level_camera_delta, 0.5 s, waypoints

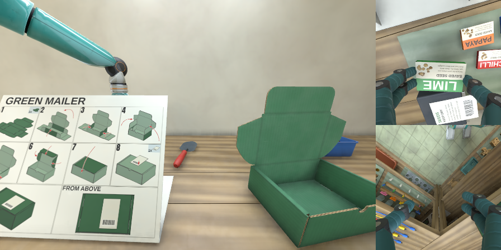R 354 110 -132, 12 99 12, -68 0 73, 84, tips 0 -52 145, 12 49 147, -12 49 147. L -260 161 502, 0 100 0, -95 0 32, 79, tips 0 51 146, 12 -45 146, -12 -44 146. Base. Head 46 16. Camera 280, 0 27 96, 100 0 0

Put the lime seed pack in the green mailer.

R500500500500500500499t500500500i500500500m500500500 L634407446499491501485t500486500i500512500m500513499 B500500500
